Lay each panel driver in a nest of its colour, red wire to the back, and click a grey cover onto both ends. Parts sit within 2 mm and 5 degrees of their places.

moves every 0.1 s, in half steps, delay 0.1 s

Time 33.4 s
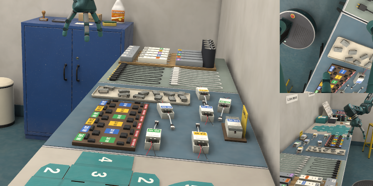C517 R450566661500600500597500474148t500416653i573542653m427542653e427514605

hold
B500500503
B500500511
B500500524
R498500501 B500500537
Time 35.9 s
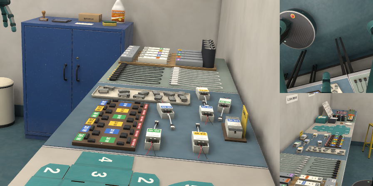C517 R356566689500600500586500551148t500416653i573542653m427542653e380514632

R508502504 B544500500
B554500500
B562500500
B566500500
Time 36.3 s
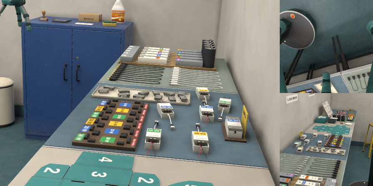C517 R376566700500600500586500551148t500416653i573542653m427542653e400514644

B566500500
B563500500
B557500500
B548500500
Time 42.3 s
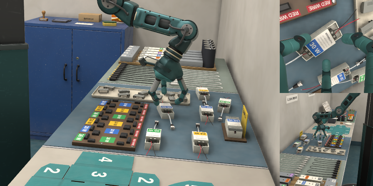C517 R532604581503594533578478558062t500460652i534520652m466520652e484525589

hold
R498510507
R495522514
R497524512
R499520506t500502500i498499500m502499500
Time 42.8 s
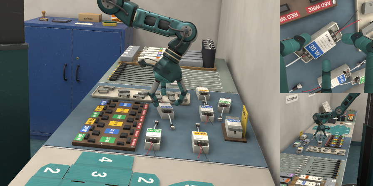C517 R532606583503594533579478558062t500460652i534520652m466520652e484525590

R500514500t500508500i493496500m507496500
R500510500t500511500i490494500m509495500
Rt500502499i496498499m504498499
Rt500501500i499500500m501500500
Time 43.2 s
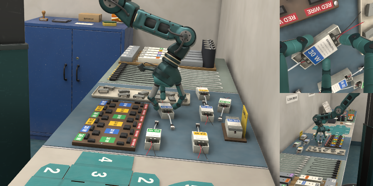C517 R532609583503594533579478558050t500467652i529517652m471517652e485524590

Rt500499500i497499500
Rt500504500i496498500m504498500
Rt500507499i492495498m509495498
Rt500510497i490494496m512493496
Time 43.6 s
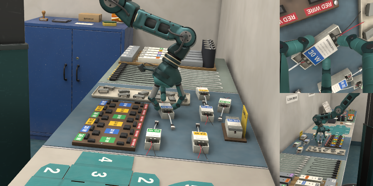C517 R532609583503594533579478558045t500468652i525514652m473516652e486524589

hold
Rt500510497i494496498m511493496
R500498500
R500488500i499499500
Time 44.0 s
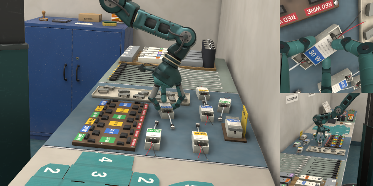C517 R532609583503594533579478558036t500469652i516509648m474515652e486524589

R500476500502502499500
R494470499504504495500
R488468501504510492500
R477472503505520484500
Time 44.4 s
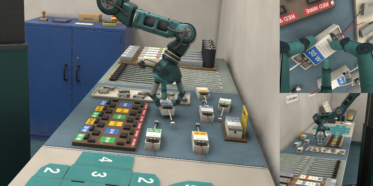C517 R531605583505594534579475556035t500470652i515509648m474515652e480528590

R469474506506530475500
R457480510505546471500
R454482513505560471500
R451486515507572479500
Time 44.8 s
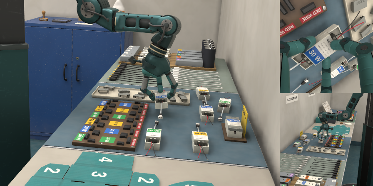C517 R525600584530590532585460533035t500470652i515509648m474515652e458537595

R454488516510580487500
R455492514513582497500
R455496514514582505500
R456498512516582511500
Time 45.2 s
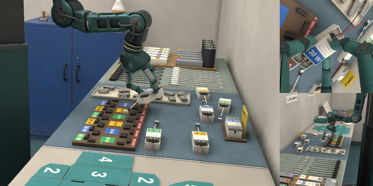C517 R517597587549585518587452488035t500470652i515509648m474515652e443539600

R457502510517582515500
R458506508516578518500
R458510508516574521500
R462514507514566517500
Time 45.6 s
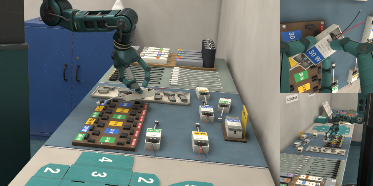C517 R508598589546589500570464438035t500470652i515509648m474515652e434539604

R470518503511558514500
R477522503509542511500
R484524502506528508500
R491516502502514503500
